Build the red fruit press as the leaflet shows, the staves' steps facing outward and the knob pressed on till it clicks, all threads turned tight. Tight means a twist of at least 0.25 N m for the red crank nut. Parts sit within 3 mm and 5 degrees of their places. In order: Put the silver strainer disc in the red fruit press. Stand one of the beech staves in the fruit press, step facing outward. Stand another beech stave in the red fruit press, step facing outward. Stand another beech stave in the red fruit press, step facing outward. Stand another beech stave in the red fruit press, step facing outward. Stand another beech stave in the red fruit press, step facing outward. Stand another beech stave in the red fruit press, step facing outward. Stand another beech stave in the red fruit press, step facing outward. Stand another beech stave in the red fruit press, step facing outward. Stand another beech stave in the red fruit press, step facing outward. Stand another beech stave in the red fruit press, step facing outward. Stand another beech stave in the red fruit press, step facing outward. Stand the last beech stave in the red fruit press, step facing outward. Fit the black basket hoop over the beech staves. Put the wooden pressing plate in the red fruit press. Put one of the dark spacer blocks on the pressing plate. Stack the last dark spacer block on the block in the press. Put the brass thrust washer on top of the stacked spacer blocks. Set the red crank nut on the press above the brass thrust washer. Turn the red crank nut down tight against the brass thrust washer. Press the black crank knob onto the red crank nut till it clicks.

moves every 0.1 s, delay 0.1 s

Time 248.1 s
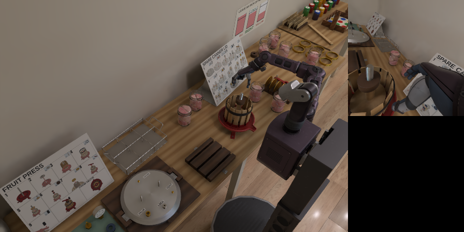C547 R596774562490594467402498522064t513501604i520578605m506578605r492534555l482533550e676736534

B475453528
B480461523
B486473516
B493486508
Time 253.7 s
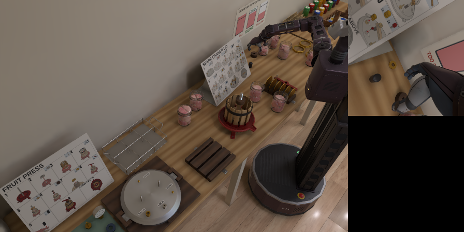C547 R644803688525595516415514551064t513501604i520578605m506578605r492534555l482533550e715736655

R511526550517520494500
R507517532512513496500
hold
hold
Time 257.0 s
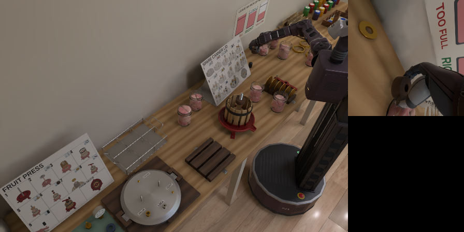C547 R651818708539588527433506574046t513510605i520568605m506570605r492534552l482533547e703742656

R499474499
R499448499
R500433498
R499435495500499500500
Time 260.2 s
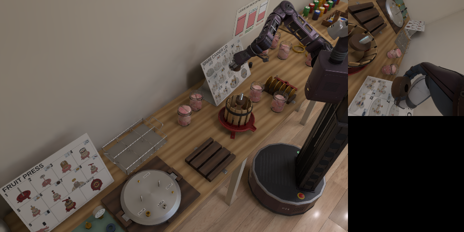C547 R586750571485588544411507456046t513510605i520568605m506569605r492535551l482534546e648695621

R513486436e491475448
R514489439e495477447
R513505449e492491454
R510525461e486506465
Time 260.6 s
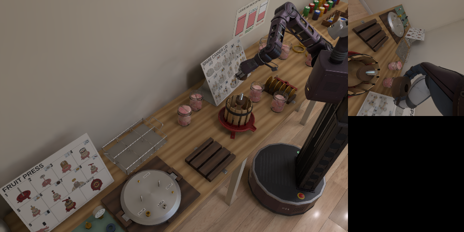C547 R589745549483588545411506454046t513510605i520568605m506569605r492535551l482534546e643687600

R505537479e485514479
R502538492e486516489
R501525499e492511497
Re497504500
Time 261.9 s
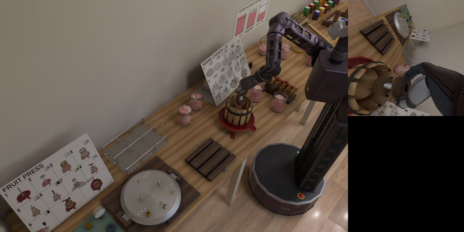C547 R591765539482588545411506454046t513510605i520568605m506569605r492535551l482534546e635694589

R501527499
R500517499
R501508499
hold
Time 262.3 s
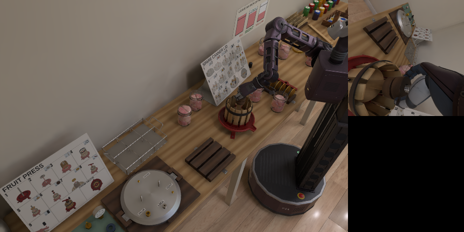C547 R591775538482587545411506454046t513510605i520568605m506569605r492535551l482534546e631700587

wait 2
Rt500503500i500498500m500498500
Rt500501500i500499500m500499500
Rt500499500i500501500m500501500
Rt500497500i500504500m500504500
Rt500495500i500506500m500506500
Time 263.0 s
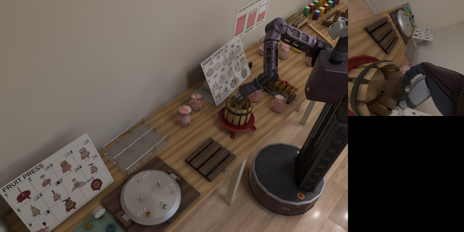C547 R591776538482588545411506454048t512509605i520569605m506570605r492535551l482534546e631701587

Rt500494500i500506500r500500502l500500501
Rt500496500l500499502
Rl501499502
Rr500500502l501499502
hold
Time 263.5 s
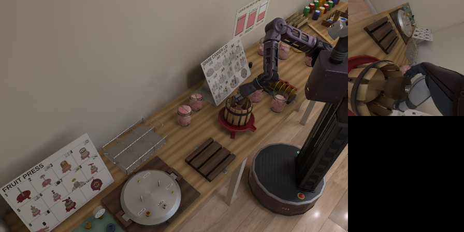C547 R591776538482588545411506454060t512503605i520575605m506576605r492535554l482533549e631701587

R500496500l500500501
R500480500r500499501l500500501
R501466499
R502472499
R501487499
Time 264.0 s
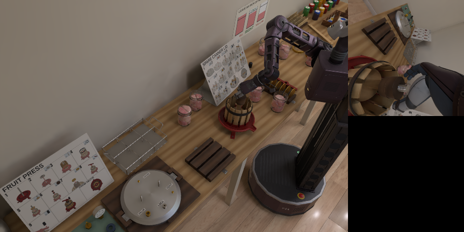C547 R591769538482588545411506454060t512503605i520575605m506576605r492534555l482532550e633697589

hold
hold
hold
hold
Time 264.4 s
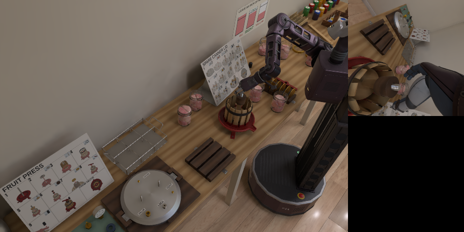C547 R591766538482587545411506454060t512503605i520575605m506576605r492534555l482532550e634695589

hold
R501501500
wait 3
R501499499i500501500m500499500
Rt500497500i498505500m499489497
Rt500492500i496509500m498470484
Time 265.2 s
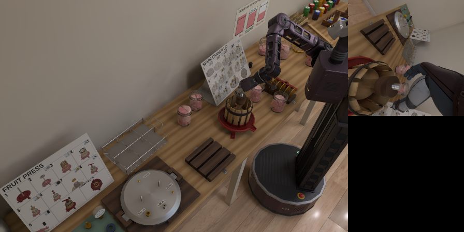C547 R591766539482588545411506454060t512503605i520575605m506575605r492534555l482532550e634696589

R501500499t500489499i494511499m499466468
Rt500490498i495508498m501476466
hold
hold
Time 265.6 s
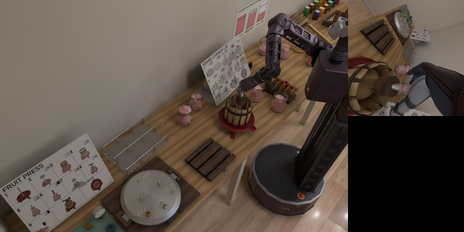C547 R591766538482588545411506454059t512491603i513587604m505538571r492534555l482532550e634696589

Rm500499495
Rm500500495
hold
hold
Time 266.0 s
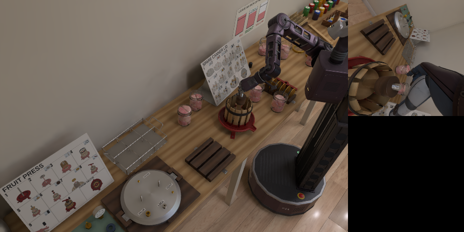C547 R591766538482588545411506454059t512489603i513585605m505537563r492534555l482532550e634696589

hold
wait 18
R505498526497504500500t501507501i500493499
R509497552495507500500t501514497i500487491
R511496568493509500500t500517489i500488489
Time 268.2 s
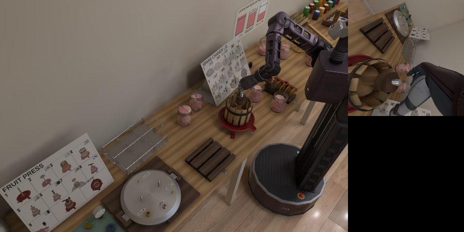C547 R592765545484589544410505457053t513494603i513581605m505537562r492534555l482532550e635695592

R512497568494510500500t500513492i500494494e528500562
R512497565494510499500t500503499i500499501m500500498r500500498l500501499e534501559
R511496564494510499500t500501496i500498496m500500501r499500500l500501500e539505558
R511496565494510500500t500501498i500498498m500499500e544510557
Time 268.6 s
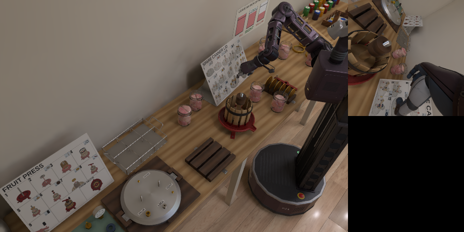C547 R597764572489592536405501469034t513508597i513572598m505537561r492534554l482533549e646696618

R512496566494509500500t500500496i500499495m500500501r500500501l500500501e549514552
R512497566494509500500t500500499i500501500e552517546
R511496565494510500500t500501500i500498499m500500499r500500499l500500499e552526542
R510496565494510500500t500501498i500500499m500500501r500500501l500499500e552534538
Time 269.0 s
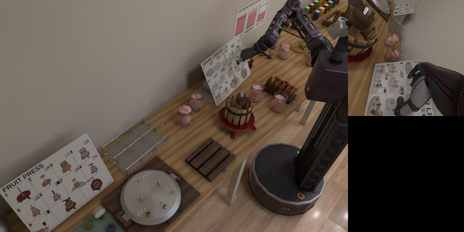C547 R602763599493596529402499482032t513509593i513570593m505537562r492534555l482533550e666701640

R511496566494510499500t500502499i500498499m500500499r500500499l500500499e551533530
R511497565495509500500t500502499m500500498r500500498l500500498e548534523
R511496565495510500500t500499499i500501499m500500501r500500501l501500500
R511496565494510500500i500501499m500500501r500500501
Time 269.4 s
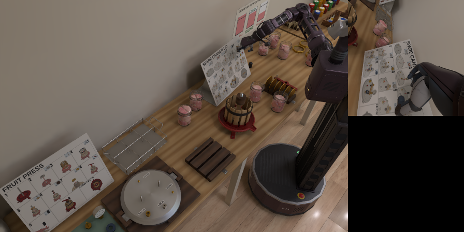C547 R606762623496598521400498494030t513510592i513568592m505537561r492534554l482533549e687715653

R511496566494510500500l500500501
R511497565494509500500
R511497564495509500500
R510497565495509500500
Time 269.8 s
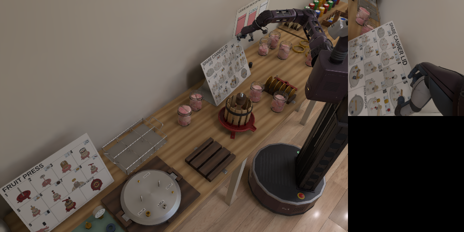C547 R612761653499599511400498509031t513509591i513569592m505537562r492534555l482533550e700724656

R511499565494510500500
R510508562494509500500
R509521557495508500500
R507538542497506500500
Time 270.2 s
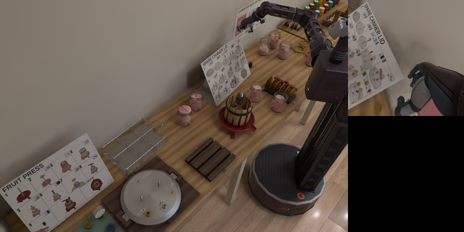C547 R616763680500600502402499522031t513509591i513569592m505537562r492534555l482533550e703727656

R504553526499505500500
R502563512
R501565503
R500566498
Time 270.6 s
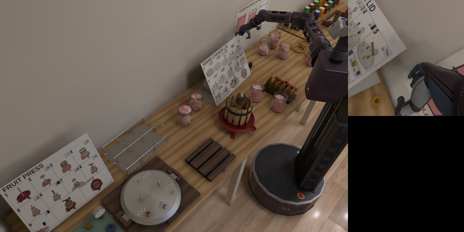C547 R618785690500600500404500527031t513509591i513569592m505537562r492534555l482533550e701731657

R500567498
R500566498500500500500
R500563498
R500540498
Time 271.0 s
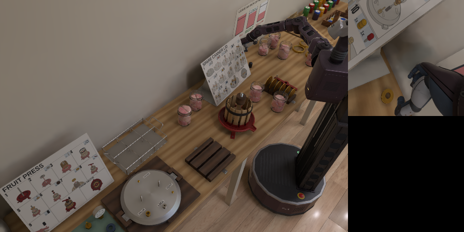C547 R618809690500600500404500527031t513509591i513569592m505537562r492534555l482533550e694737657

R501515499
hold
R501498498
hold
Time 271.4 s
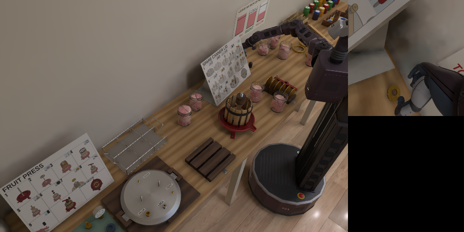C547 R618819690500600500404500527031t513509591i513569592m505537562r492534555l482533550e690742656

R501506498
R502518499
R503525499
R502525498
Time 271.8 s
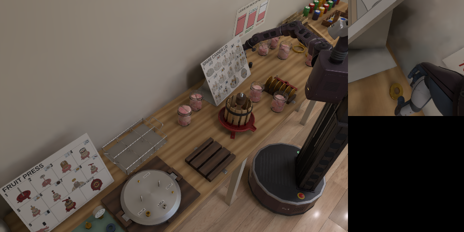C547 R619824690500600500404500527031t513509591i513569591m505537562r492534555l482533550e689744655

R501520498
R500515498
R500509499
hold
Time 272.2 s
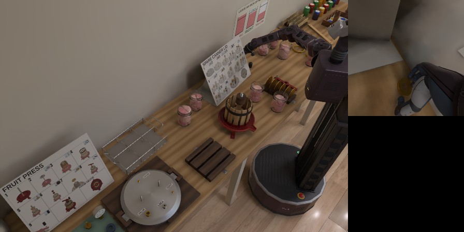C547 R619832690500600500404500527031t513509591i513569591m505537562r492534555l482533550e687750654

Rt499500500
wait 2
Rt500505500i500495500
hold
Ri501495500
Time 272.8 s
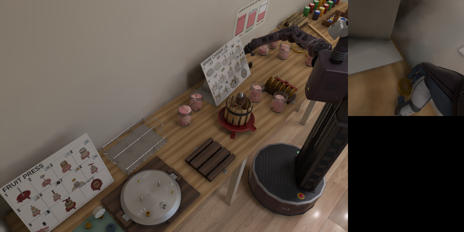C547 R619832690500600500404500527029t513510591i513567591m505537562r492534555l482533550e686751654

Rt501505500i501495500
Ri501495500
Rt500504500i500498500
Rt500501500
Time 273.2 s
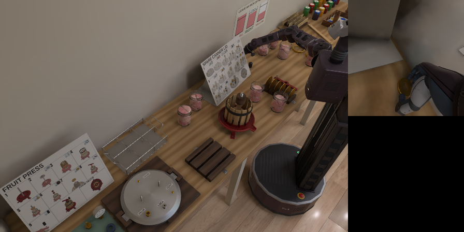C547 R619832690500600500404500527023t514514591i514563591m505537562r492534555l482533550e686751654

Rt499503499i500496499m500500497r500500498l501500498
hold
Rt500504499i501495499r500500497
Rm500500497l500500498
hold
Rm500500497r500500498l500500498
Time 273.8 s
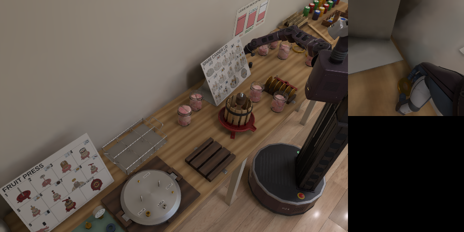C547 R619832690500600500404500527022t513515590i514562591m505537559r492534552l482533547e686751654

hold
Rm500500498r500500498l500501498
hold
hold
Rm500501499r500501499l500501499
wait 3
Rr499501499
hold
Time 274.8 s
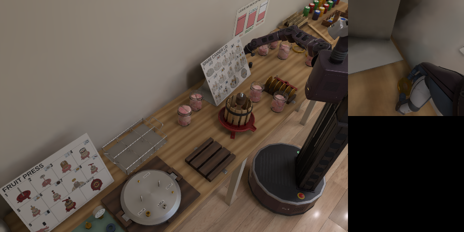C547 R619832690500600500404500527022t513515590i514563591m505538554r492534549l482535544e686751654

R501497498
R501494498
R500491499
R500489499t500504499i500494499
R500482498e504485503
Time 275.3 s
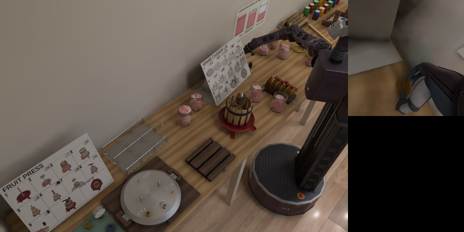C547 R619831690500600500404500527021t513516590i514561591m505538554r491535548l482535544e687749654

R500478498
R500483498
hold
hold
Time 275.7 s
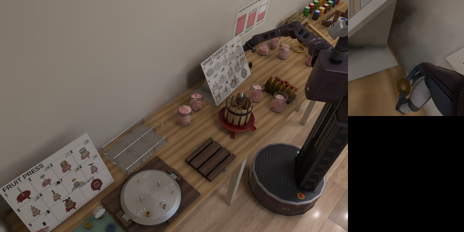C547 R619825690500600500404500527021t513516590i514561592m505538554r491535548l482535544e689744655

R500499499
hold
R500484499
R500459498
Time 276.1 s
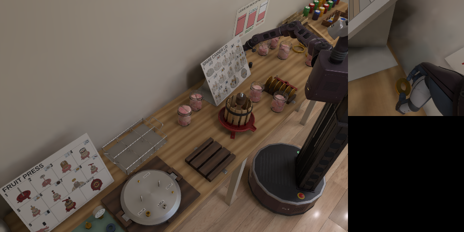C547 R619824690500600500404500527021t513516590i514561592m505538554r491535548l482535544e689744655

R501439498
R501432498
R501431498
R500432498
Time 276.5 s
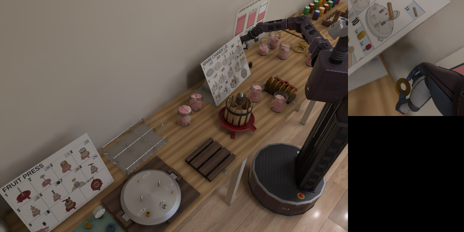C547 R619803690500600500404500527021t513516590i514561592m505538554r491535548l482535544e697735657

R499432494
R497435487
R495442473
R492455457e505490498
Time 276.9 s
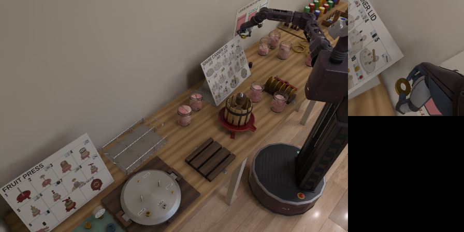C547 R618773687500600500404500527021t513516590i514561592m505538554r491535548l482535544e703731657

R490471444e502491499
R489484436499499500500
R488493434
R487495432498500500500
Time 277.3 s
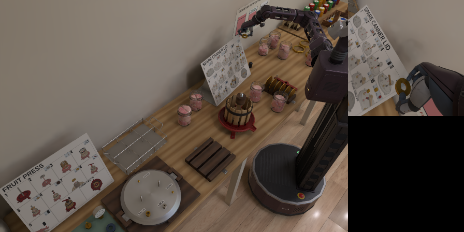C547 R614762664500600500404500527021t513516590i514561592m505538554r491535548l482535544e704728656

R488496432
R488497433
R488496433e470482495
R488496433498500500500e467479493
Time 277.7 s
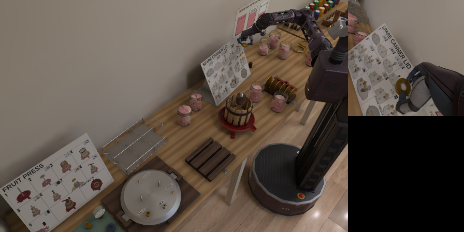C547 R609761637500600499404500527021t513516590i514561592m505538554r491535548l482535544e696724656

R488496433e462477489
R488496433e456477484
R488496434499500501500e454477479
R488496433e454470472
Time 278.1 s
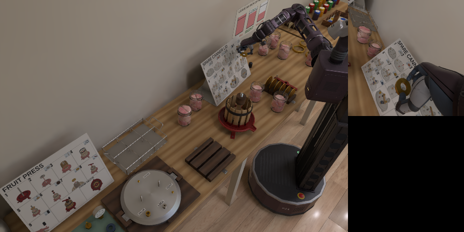C547 R604759610499600498404500527021t513516590i514561592m505538554r491535548l482535544e680714651

R489496432498499500500e454466463
R489495433e457464456
R489495434499500501500e458471452
R489496434499500501500e463472446
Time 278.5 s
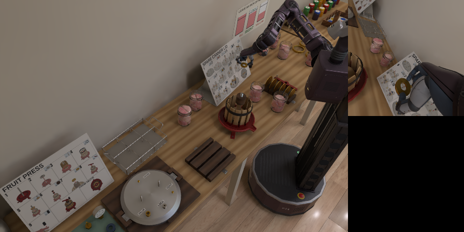C547 R599758583499600496404500527021t513516590i514561592m505538554r491535548l482535544e660701637

R488496433e466477443
R488495433499500500500e469485442
R489497435e474489442
R490501438499500501500e478494443
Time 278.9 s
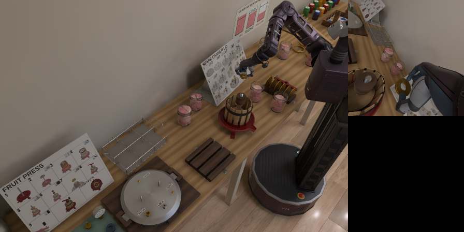C547 R593756556499600496404500527021t513516590i514561592m505538554r491535548l482535544e645692614

R493511451e481503455
R497526473e483513475
R499528492e488514491
R500515500e495508498
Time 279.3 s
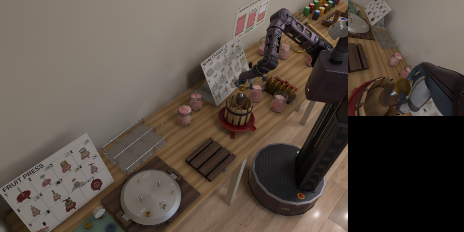C547 R591761540498600495404500527021t513516590i514561592m505538554r491535548l482535544e637693595

Re499502501
hold
hold
R500506500499500502500
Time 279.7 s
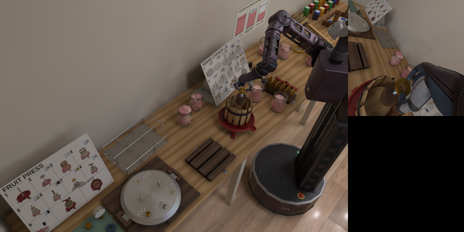C547 R590765540498600495404499527021t513516590i514561592m505538554r491535548l482535544e636694595

R500511500499500503500
R501514500
R502514499500500501500
R501514499
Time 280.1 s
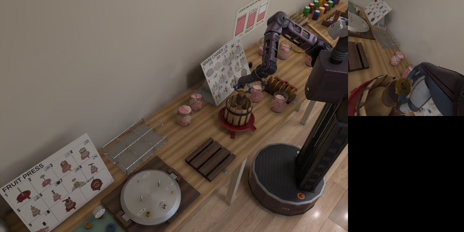C547 R590769540495600494404497527021t513516590i514561592m505538554r491535548l482535544e634697595

R500513499
R500508499
hold
hold
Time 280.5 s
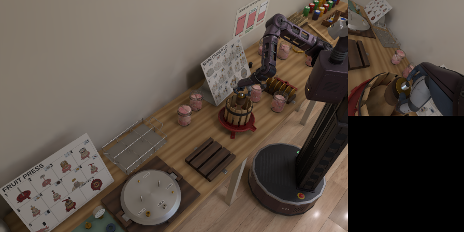C547 R590774540495600494404497527021t513516590i514561592m505538554r491535548l482535544e633699594

Rt500503500i501496498
Rt500501500i500499499
Rt500499500i500501500
Rt499496500i499503500
Rt499494500i499505500
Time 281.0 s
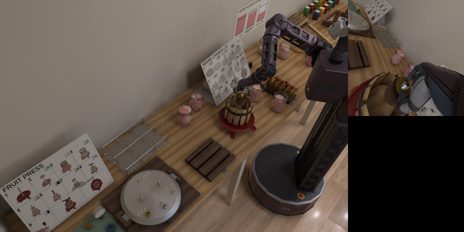C547 R590774540495600494404497527021t513516590i514561591m505538554r491535548l482535544e633700594

Rt499495500i499507500m500499504r500499503l500500502
Rt500497500m500499506l500498504
Rm500499506
Rm500500504r500500502l500500502
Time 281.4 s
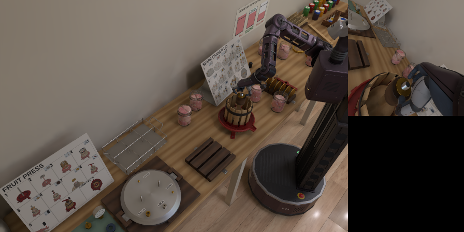C547 R590774540495600494404497527029t512510591i513568591m505537558r491534550l482534546e633700594

Rl501500501
R501497499r500500502l501500501e503494499
R501483499m500500501l500500501
R501470499r500500502l500500501
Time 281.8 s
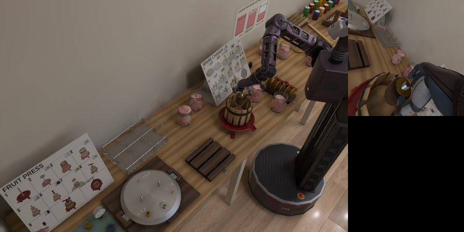C547 R590774540495600494404497527030t513510591i513569591m505537561r491534552l482533548e633699594

R501474500l500500501
Rr500500502
Rl501500501
hold
